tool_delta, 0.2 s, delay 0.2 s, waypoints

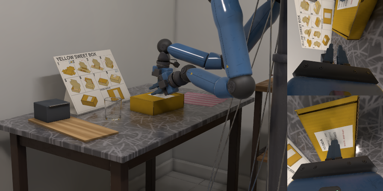R 86 431 2110, -8 100 2, 74 7 -67, 0. L 48 392 1937, -65 45 61, 33 89 -31, 16. Base. Camera 1271, 0 21 98, 100 -1 0

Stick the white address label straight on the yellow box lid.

R501529509501499500501 L500500500500500500500 B500500500
